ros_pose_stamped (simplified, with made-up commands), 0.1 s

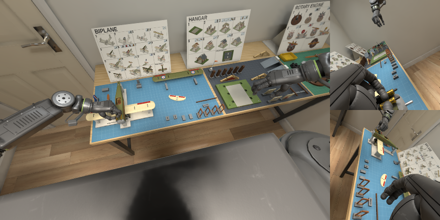R 301 -449 1045, -1 0 -100, 50 87 0, 50, tips 13 8 104, 20 70 105, 5 70 105, -8 34 55, -18 33 50. L 391 153 915, -21 -33 -92, -12 94 -32, 0, tips 15 -29 90, 16 -46 92, 6 -37 54, -8 -36 48, -18 -35 44. Base. Head -12 62. Camera 115 -15 1425, 46 -10 -88, -22 -98 0
right_pose: {position: {x: 0.3012, y: -0.4494, z: 1.0451}, orientation: {x: -0.259, y: -0.966, z: 0.002, w: 0.002}}
right_gripper: {position: 0.0499}
right_thumb: {thumb_x: 0.0126, thumb_y: 0.0078, thumb_z: 0.1042}
right_index: {index_x: 0.0197, index_y: 0.0701, index_z: 0.1053}
right_middle: {middle_x: 0.0049, middle_y: 0.0704, middle_z: 0.1049}
right_ring: {ring_x: -0.0080, ring_y: 0.0338, ring_z: 0.0555}
right_little: {little_x: -0.0180, little_y: 0.0329, little_z: 0.0499}
left_pose: {position: {x: 0.3910, y: 0.1532, z: 0.9147}, orientation: {x: 0.041, y: -0.978, z: 0.166, w: 0.116}}
left_gripper: {position: 0.0000}
left_thumb: {thumb_x: 0.0155, thumb_y: -0.0291, thumb_z: 0.0904}
left_index: {index_x: 0.0157, index_y: -0.0462, index_z: 0.0924}
left_middle: {middle_x: 0.0057, middle_y: -0.0371, middle_z: 0.0537}
left_ring: {ring_x: -0.0081, ring_y: -0.0358, ring_z: 0.0481}
left_little: {little_x: -0.0184, little_y: -0.0348, little_z: 0.0437}
base: {forward: 0.0000, left: 0.0000, turn_left: 0.000}
head: {pan: -0.217, tilt: 1.078}

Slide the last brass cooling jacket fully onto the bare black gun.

right_pose: {position: {x: 0.3010, y: -0.4494, z: 1.0452}, orientation: {x: -0.259, y: -0.966, z: 0.002, w: 0.002}}
right_gripper: {position: 0.0503}
right_thumb: {thumb_x: 0.0125, thumb_y: 0.0079, thumb_z: 0.1042}
right_index: {index_x: 0.0194, index_y: 0.0706, index_z: 0.1053}
right_middle: {middle_x: 0.0049, middle_y: 0.0703, middle_z: 0.1049}
right_ring: {ring_x: -0.0080, ring_y: 0.0338, ring_z: 0.0547}
right_little: {little_x: -0.0179, little_y: 0.0329, little_z: 0.0500}
left_pose: {position: {x: 0.3917, y: 0.1558, z: 0.9212}, orientation: {x: 0.041, y: -0.978, z: 0.166, w: 0.116}}
left_gripper: {position: 0.0064}
left_thumb: {thumb_x: 0.0150, thumb_y: -0.0250, thumb_z: 0.0904}
left_index: {index_x: 0.0146, index_y: -0.0527, index_z: 0.0914}
left_middle: {middle_x: 0.0057, middle_y: -0.0366, middle_z: 0.0567}
left_ring: {ring_x: -0.0081, ring_y: -0.0353, ring_z: 0.0506}
left_little: {little_x: -0.0184, little_y: -0.0343, little_z: 0.0457}
base: {forward: 0.0001, left: 0.0001, turn_left: 0.000}
